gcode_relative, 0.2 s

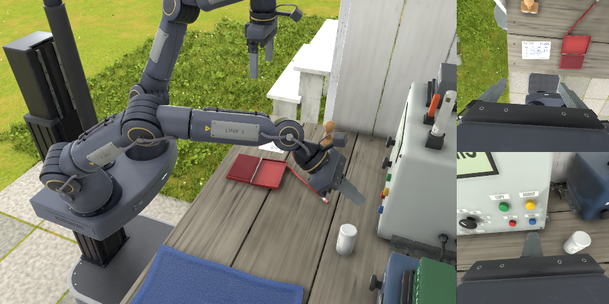R 803 -55 968, 79 1 -61, 1 -100 0, 0. L 474 200 1134, 0 0 -100, 0 -100 0, 110. Camera 800 -720 1580, -34 71 -61, 91 41 -3

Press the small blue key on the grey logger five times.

T1 G91 G1 X-35.2 Y-0.7 Z23.3 A-0.1 B0.2 C0.0 S40.0
T2 G91 G1 X-0.6 Y-0.4 Z0.1
